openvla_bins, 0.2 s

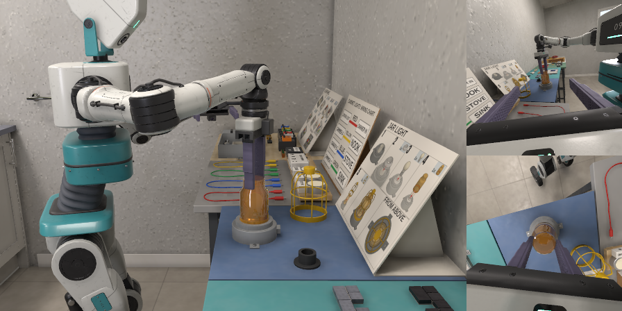R 54 64 1085, 1 97 24, 42 -22 88, 55. L -56 -139 1536, 20 30 -93, -98 5 -19, 128. Camera 475, -2 -97 -24

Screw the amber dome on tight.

128 128 128 129 176 140 103 128 128 128 128 128 128 255
